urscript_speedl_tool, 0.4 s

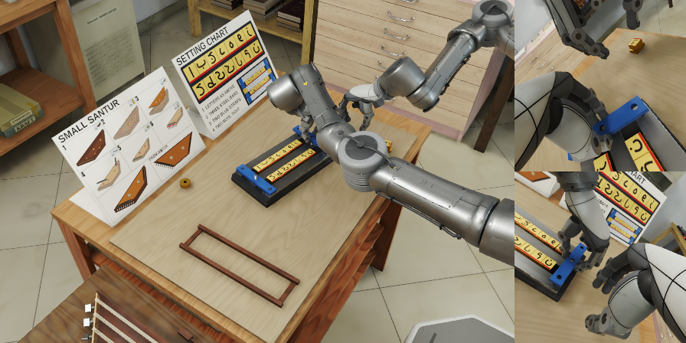R 274 880 1101, 0 100 0, -68 0 73, 40, tips 14 23 134, 26 79 136, 7 79 135, -11 43 71. L 160 950 1126, 1 100 1, -75 1 -66, 20, tips 16 -34 133, 26 -71 135, 7 -71 135, -11 -47 60. Base. Camera 1843, 0 70 72, 100 0 0

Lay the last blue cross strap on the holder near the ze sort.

speedl(in_tool([0.000, 0.000, 0.000, 0.00, 0.00, 0.00]), a=5) # right
rq_move(155) # right
set_thumb([0.000, 0.000, 0.000]) # right
set_index([0.000, 0.000, 0.000]) # right
set_middle([0.000, 0.000, 0.000]) # right
set_ring([0.000, 0.000, 0.000]) # right
speedl(in_tool([0.002, 0.001, 0.024, -0.02, -0.01, 0.00]), a=5) # left
rq_move(242) # left
set_thumb([0.000, 0.000, 0.000]) # left
set_index([0.000, 0.000, 0.000]) # left
set_middle([0.000, 0.000, 0.000]) # left
set_ring([0.000, 0.000, 0.000]) # left
set_base([0.000, 0.000, 0.000])
